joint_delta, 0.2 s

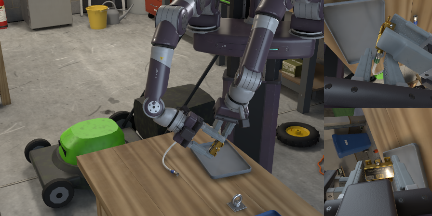R joints 9 81 5 67 -114 -66 110, 523 -73 105, -2 85 -53, 17 -52 -84, 54. L joints -22 60 15 71 -144 -41 8, 472 -67 123, -16 -35 -92, 29 -91 30, 25. Torso joints 846. Camera 1724 68 818, -87 -22 -43, -24 97 -2

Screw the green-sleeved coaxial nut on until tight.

R499500500500499499501490 L524479540514618514358500
